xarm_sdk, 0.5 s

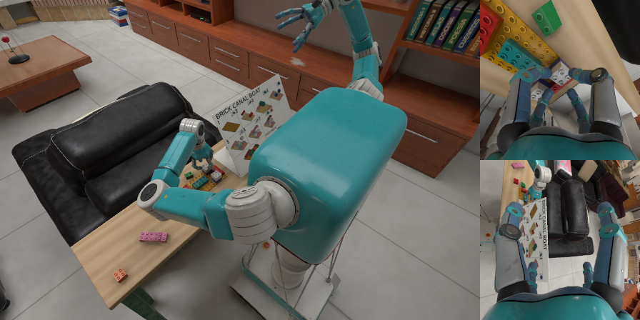R 356 -307 504, 48 69 -54, 82 -58 -1, 126, tips 0 -73 123, 72 0 123, 0 72 123, -72 0 123. L 459 66 70, 1 -13 -99, 100 -5 2, 38, tips 0 26 122, 25 0 123, 0 -25 123, -26 0 123. Base. Camera -119 489 858, 45 -50 -74, -76 -65 -2
right.set_servo_cartesian([356.0, -307.4, 504.0, -179.4, -57.1, 54.3])
right.set_gripper_position(850)
right.move_thumb(0.0, -72.6, 123.2)
right.move_index(72.4, 0.0, 123.3)
right.move_middle(0.0, 72.4, 123.3)
right.move_ring(-72.4, 0.0, 123.3)
left.set_servo_cartesian([458.9, 65.6, 70.1, 178.9, 7.7, 87.0])
left.set_gripper_position(256)
left.move_thumb(0.0, 26.1, 122.3)
left.move_index(25.4, 0.0, 122.8)
left.move_middle(0.0, -25.3, 123.2)
left.move_ring(-25.6, 0.0, 123.3)
base.move(0.0, 0.0, 0.0)

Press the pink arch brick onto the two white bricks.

right.set_servo_cartesian([355.5, -306.7, 504.2, -179.5, -57.1, 54.3])
right.move_ring(-72.3, 0.0, 123.3)
left.set_servo_cartesian([430.5, 169.7, 82.4, 163.1, 7.5, 98.1])
left.set_gripper_position(303)
left.move_thumb(0.0, 28.9, 123.3)
left.move_index(29.3, 0.0, 122.8)
left.move_middle(0.0, -29.6, 123.2)
left.move_ring(-29.7, 0.0, 123.4)
